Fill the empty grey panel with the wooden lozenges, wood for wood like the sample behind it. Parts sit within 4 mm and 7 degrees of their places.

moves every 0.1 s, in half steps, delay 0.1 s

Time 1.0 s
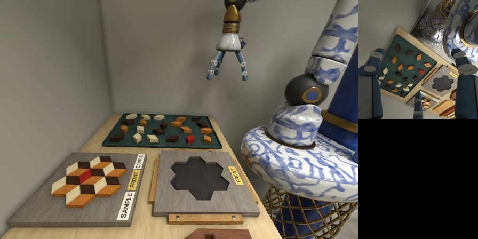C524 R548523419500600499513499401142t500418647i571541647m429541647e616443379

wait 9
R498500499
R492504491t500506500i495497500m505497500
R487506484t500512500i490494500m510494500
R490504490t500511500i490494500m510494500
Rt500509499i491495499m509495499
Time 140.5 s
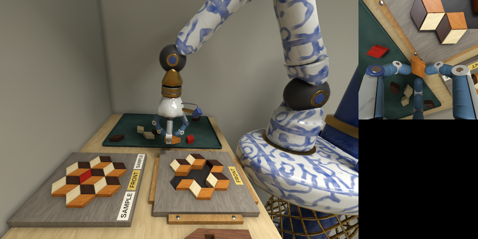C524 R500570367499600500417500445026t500477632i519512633m485509630e560452370

R564506397500446497500
R557508407500450497500
R549510421498458499500
R534510443498470499500
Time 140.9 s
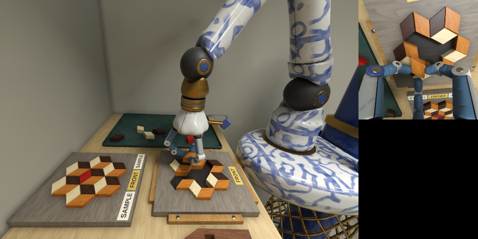C524 R515571343500600501449501414026t500477632i519512633m485509630e566449363

R522508464498482499500
R510504485498492499500
R503500497
R500500500
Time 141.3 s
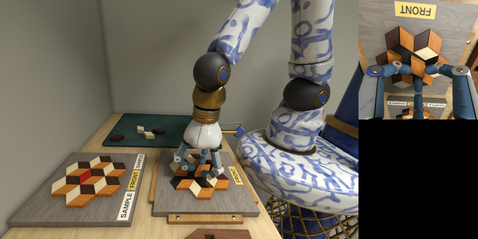C524 R519573337500600500460500408026t500477632i519512633m485509630e566449362

hold
hold
R499502502496506502500
R497506500495512503500
R499510502
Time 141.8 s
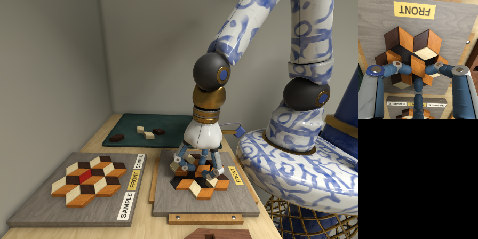C524 R519573337500600499458499409026t500477632i519512633m485509630e566449362

R500514500
R500514500
R500512500
R500512500
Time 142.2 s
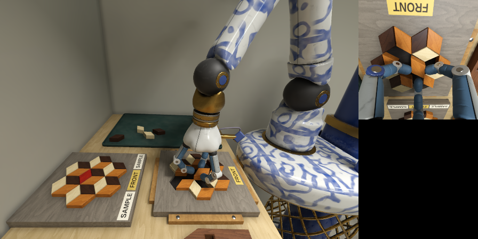C524 R519576337499600498455498411026t500477632i519512633m485509630e565450362

R500512500
R503508500
hold
R503500500
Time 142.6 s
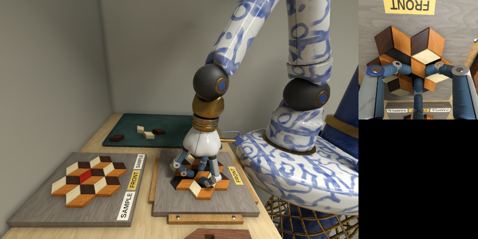C524 R519578336499600498455498411026t500477632i519512633m485509630e563451361

hold
hold
Rt500502499i498495497
Rt500501500i499498499
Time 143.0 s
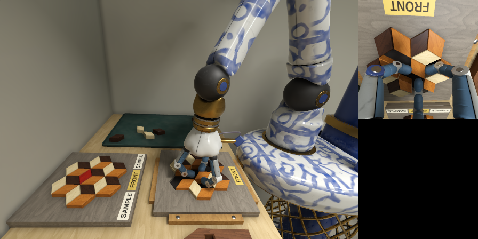C524 R519578336499600498455498411026t500477632i519512633m485509630e563451361

Rt500499500i501500500
R500500500t500499500i501501500m499501500
Rt500498499i502502500m498501500
Rt500495500i505503500m493504501
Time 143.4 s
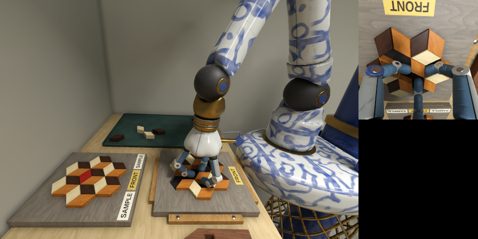C524 R519578336499600498455498411027t500476633i520512633m485509630e563451361

Rt500495500i505503500m491505502
hold
R500498500m495503502
R500484500i501500500
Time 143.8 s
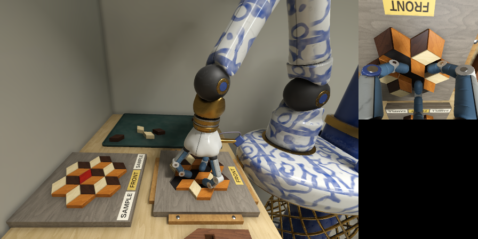C524 R519578336499600498455498411040t500471632i524515633m477513631e563451361

R496470502
R483464512
R465466523
R439478540500502500500
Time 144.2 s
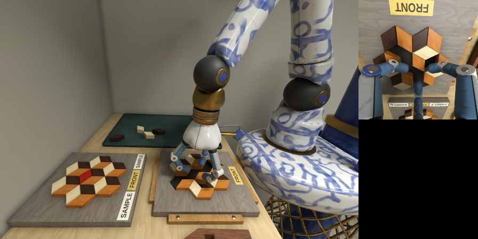C524 R518573337499600498455497411043t500470633i525515633m475515632e566449363

R416490555501502498500
R400496566501502498500
R392500569
R391500571502504501500
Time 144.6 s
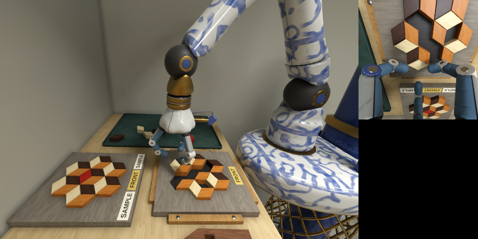C524 R498570350500600498454498411043t500470633i525515633m475515632e555455368

R392502572e438544516
R391502574502502501500
R391502571502502501500
R391506571502504501500
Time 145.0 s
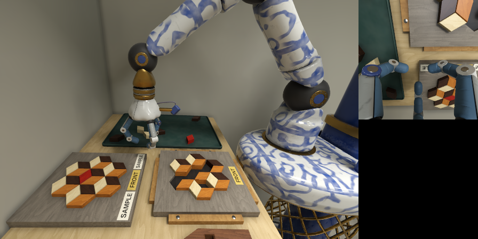C524 R474570366501600498453499412043t500470633i525515633m475515633e540466373

R392512569
R403516562502502501500
R416520555
R440520539
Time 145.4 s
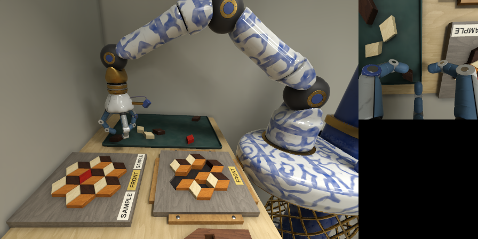C524 R454572379502600499451500413043t500470633i525515633m475515633e528480378

R464514522
R484506507
R493502502500502503500
hold
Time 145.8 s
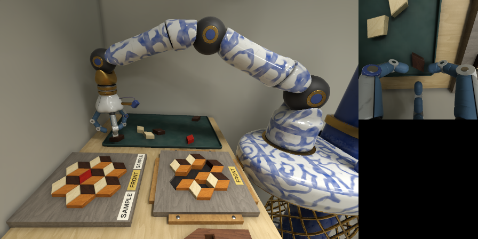C524 R444575385501600499451500413043t500470633i525515633m475515633e522492381

hold
R501500498
hold
R501506498
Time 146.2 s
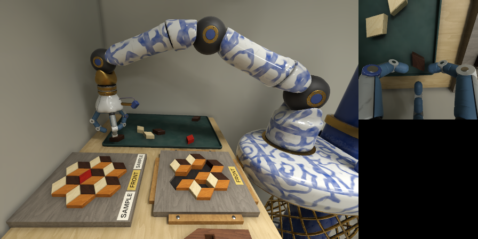C524 R444575385500600499450499413043t500470633i525515633m475515633e522491381

R500518497503498500500
R500524497
R500522497
R500516500
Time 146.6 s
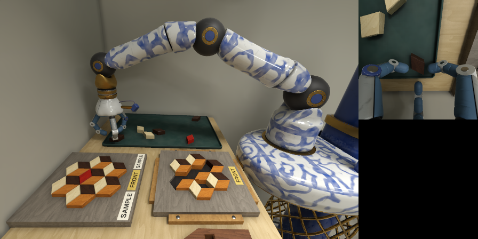C524 R444578384500600500451501413043t500470633i525515633m475515633e522493380

R500508500
hold
hold
Rt500504500i498498500m502498500
Rt500506500i496497500m504497500
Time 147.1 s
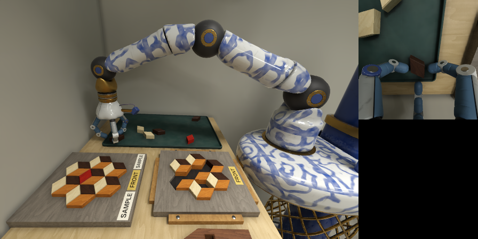C524 R444580384500600500451500413043t500470633i525515633m475515633e521493380

Rt500506500i496497500
Rt500504500i495498500m504498500
Rt500503500i495498500m504498500
hold
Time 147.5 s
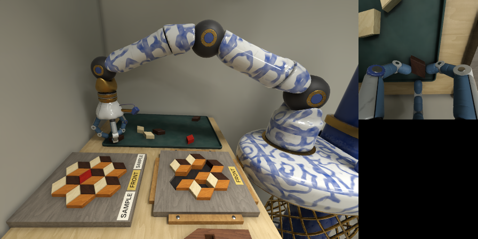C524 R444580384500600500451500413032t500476633i521512633m479512633e521493380

Rt500499499i498498498m502499499
Rt500501498i497496497m503498498
R500498500
R500482500t500505498i497496498m504498498
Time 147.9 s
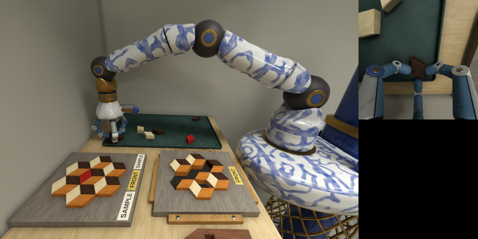C524 R444580384500600500451500413029t500476632i519512632m482510632e521493380

R500466500
R504458498
R509456495500502500500
R528468482500510500500
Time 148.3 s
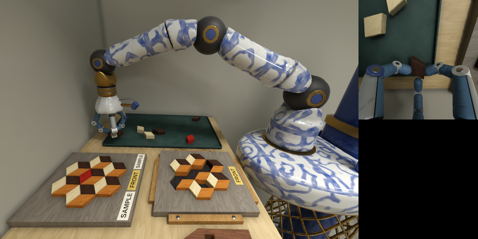C524 R445573384500600500451500413026t500476632i519512633m486508630e524489380

R548480467500518500500
R572490450498526499500
R589496438498532499500i497494497
R601498430500536500500
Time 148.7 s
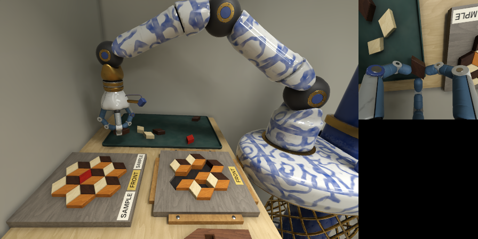C524 R454570377500600500440500420025t500476632i519512633m486508630e530477376

R606498427500536497500
R606498427500538497500
R605500428500538497500
R606500427498538499500
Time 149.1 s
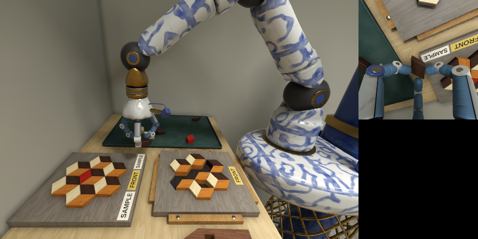C524 R480570360500600500418500443026t500476633i519512633m486508630e549459365

R605500428498538499500
R606502427500538497500
R604504427500538497500
R594508435500534497500
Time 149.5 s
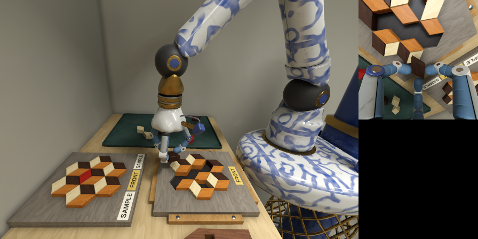C524 R504570344500600500405500469026t500476633i519512633m486508630e563451359

R581512445498528499500
R556510460498520499500
R533506475500512497500
R514504489500506497500
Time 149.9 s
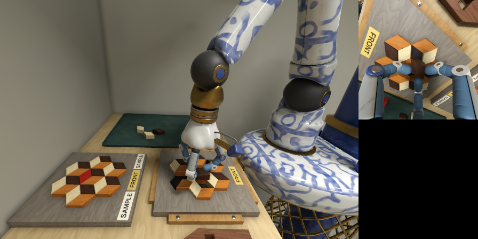C524 R518572334500600500401500486026t500476633i519512633m486508630e569450356

R505502497498502499500
hold
R499498502
hold
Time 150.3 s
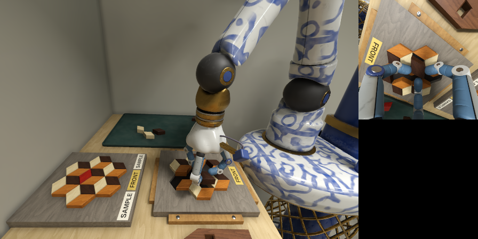C524 R521573333501600500401501489026t500476633i519512633m486508630e569449356

hold
R500504497501502498500
R500510497504504498500
R500512497
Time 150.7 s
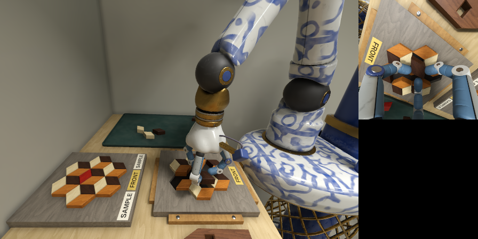C524 R520573332501600500401501490026t500476633i519512633m486508630e569450355

R501512498
R500512500
R500508500
R500506500
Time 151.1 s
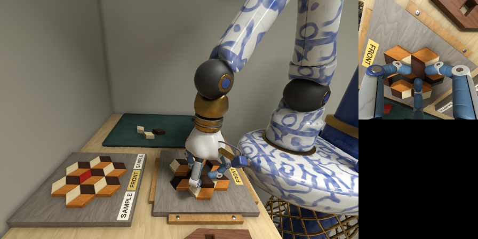C524 R520576332502600502400502491026t500476633i519512633m486508630e567451354

R500504500
hold
hold
Rt500503498i498496498
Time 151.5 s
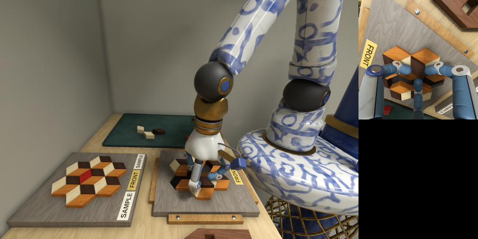C524 R520577332501600501400502491026t500476633i519512632m486508630e566451353

Rt500501499i499498499
Rt500499500i501500500
Rt500498500i501501500m499501500
Rt500498500i502501500m498501500
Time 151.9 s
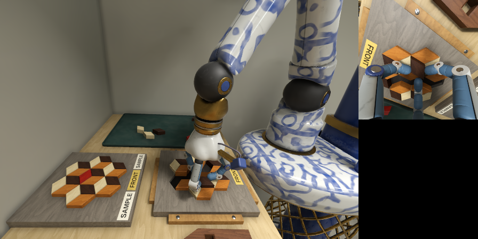C524 R520577332501600501400502491026t500476632i519512633m486508630e566451353

Rt500496500i504502500m493504501
Rt500496500i505503500m491505502
Ri505502500m492505502
Ri503501500m494503502
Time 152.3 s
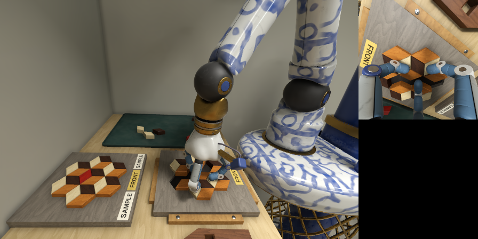C524 R520577332501600501400502491037t500471633i523514633m479512631e566451353

hold
hold
R502490501
R499478504
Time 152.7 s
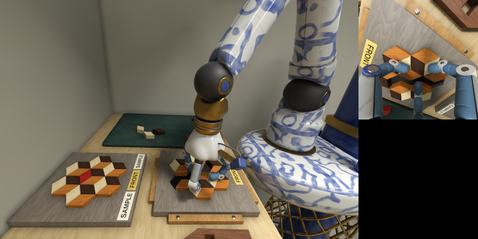C524 R520576332502600501400502491042t500470633i525515633m475514633e567451354

R489472514500498500500
R476472529500492500500
R458482551500486500500
R443492570500482500500
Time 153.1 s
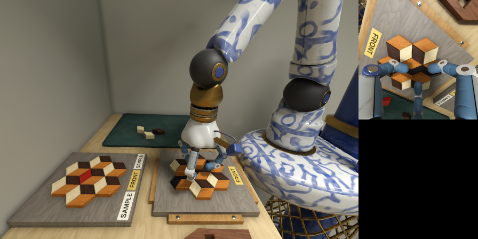C524 R515570339501600501401502485042t500470633i525515633m475514633e567450358

R432498584500480500500
R428500591500478500500
R427500593500478500500
R428500591500478500500
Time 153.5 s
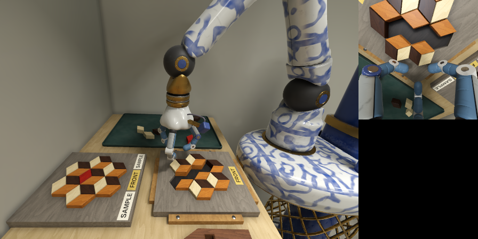C524 R500570358502600501405502469042t500470633i525515633m475514633e558453364

R428500591502476501500
R428500591500476503500
R428500591499478502500
R427502593500478500500
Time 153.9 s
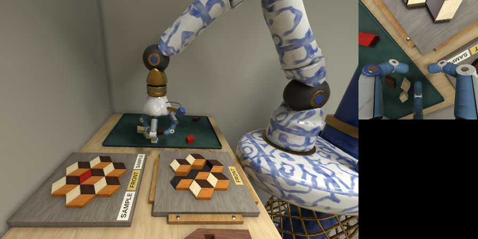C524 R486570375502600500411501454042t500470633i525515633m475514633e550457371

R428506591502478501500
R429510590500478503500e451548540
R436516582500478503500
R446520569500482503500
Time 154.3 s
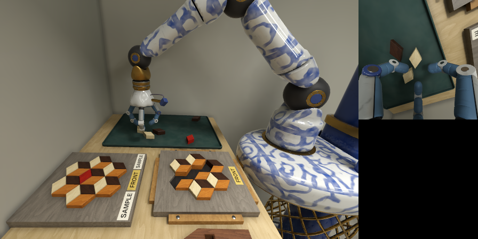C524 R470572395502600500420501440043t500470633i525515633m475514633e539467381

R461518548500488503500
R476512527500494503500
R490506510502496501500
R497502503
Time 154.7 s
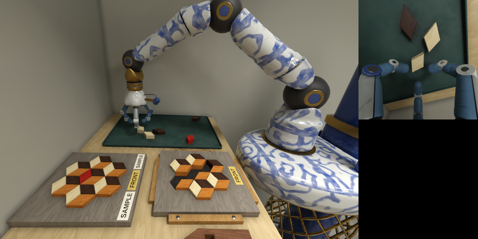C524 R462575404501600500425500433043t500470633i525515633m475514633e532476387

hold
hold
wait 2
R501510498499502502500
R503520500
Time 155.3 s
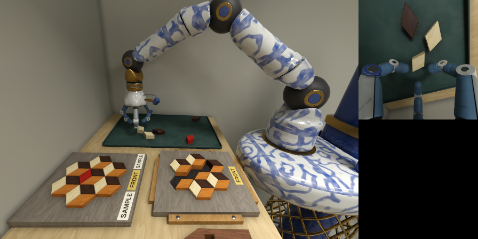C524 R462576405501600500426500433043t500470633i525515633m475514633e532477387

R503524500
R501520498
hold
R500502500
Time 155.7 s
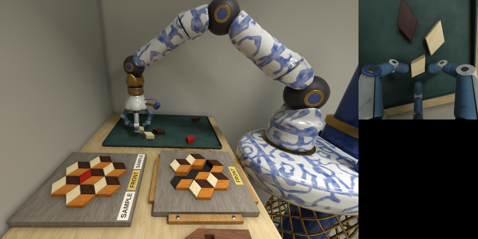C524 R462580404500600500425500434043t500470633i525515633m475514633e531478388

hold
hold
Rt500504500i498498500m503499500
Rt500506500i496497500m504498500
Rt500506500m504498500
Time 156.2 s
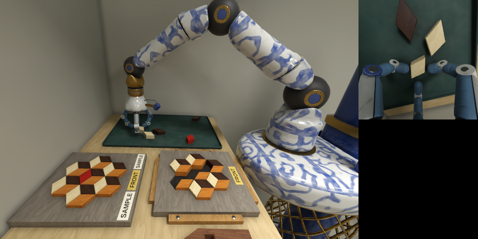C524 R462580404500600500425500434038t500474633i524513633m477514633e531478388

Rt500504500i496498500m504497500
Rt500503500i495498500m504497500
Rt500499500i496498500
Rt500499499i498498498m502499498
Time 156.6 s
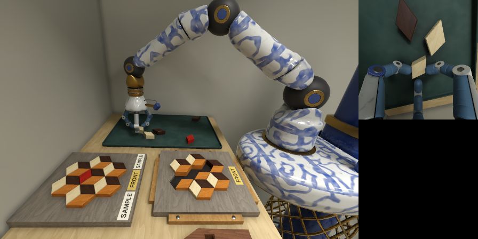C524 R462580404500600500425500434030t500477633i520512633m481511633e531478388

Rt500502498i497497497m503499497
R500496500
R500482500t500505498i497497498m503498499
R500466500
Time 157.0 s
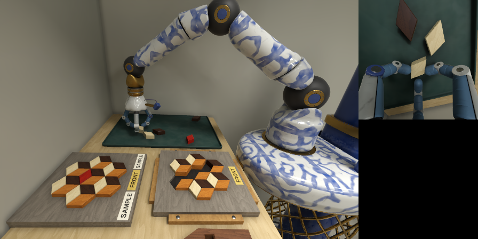C524 R462580404500600500425500434027t500476632i519512632m484510630e531478388

R501458498i497495498
R505458491500502500500m501500500
R516468471500508500500
R529482449498514499500
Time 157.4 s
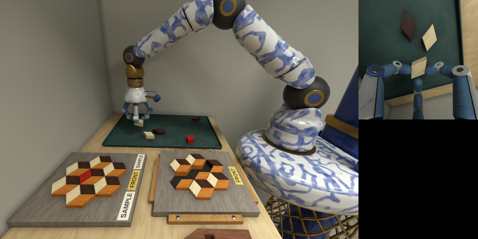C524 R463571403500600500424500435026t500477632i519512632m485508630e534474387

R543492422498520499500
R555498401500524500500
R561498390500526500500
R564498387500528497500
